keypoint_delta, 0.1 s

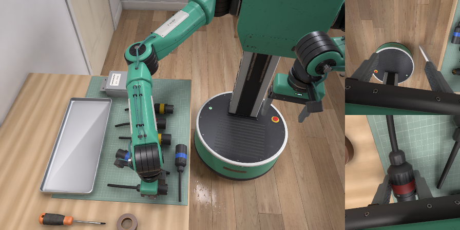R -63 860 357, 2 100 0, 7 0 100, 40. L 299 588 457, -2 100 1, -97 -3 22, 87. Camera 891, 0 79 61, 100 0 0

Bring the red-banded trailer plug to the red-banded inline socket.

R502458509503500504496502484 L487506499508491500450504512
